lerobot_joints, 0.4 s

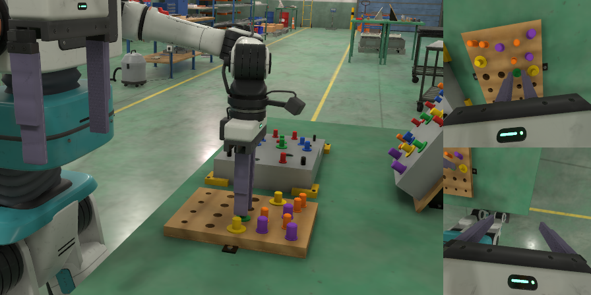R joints 119 78 -89 132 115 -107 58, 289 -309 244, 0 0 -100, 0 -100 0, 128. L joints 77 14 -85 92 -102 92 -103, 433 10 47, 0 0 -100, 0 -100 0, 23. Torso joints 389. Base. Camera 618 -824 413, -25 92 -29, 96 27 3
{"right_j1.pos": 119.3, "right_j2.pos": 77.9, "right_j3.pos": -88.8, "right_j4.pos": 132.0, "right_j5.pos": 115.3, "right_j6.pos": -107.5, "right_j7.pos": 58.1, "right_grip.pos": 100, "left_j1.pos": 77.5, "left_j2.pos": 14.2, "left_j3.pos": -85.1, "left_j4.pos": 92.2, "left_j5.pos": -102.0, "left_j6.pos": 92.2, "left_j7.pos": -102.8, "left_grip.pos": 18, "t1.pos": 388.8, "forward.pos": 0.0, "left.pos": 0.0, "turn_left.pos": 0.0}

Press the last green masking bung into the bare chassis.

{"right_j1.pos": 119.2, "right_j2.pos": 77.9, "right_j3.pos": -88.8, "right_j4.pos": 132.0, "right_j5.pos": 115.3, "right_j6.pos": -107.5, "right_j7.pos": 58.1, "right_grip.pos": 100, "left_j1.pos": 76.7, "left_j2.pos": 14.1, "left_j3.pos": -85.7, "left_j4.pos": 91.8, "left_j5.pos": -102.8, "left_j6.pos": 91.4, "left_j7.pos": -103.0, "left_grip.pos": 0, "t1.pos": 388.8, "forward.pos": 0.0, "left.pos": 0.1, "turn_left.pos": 0.0}
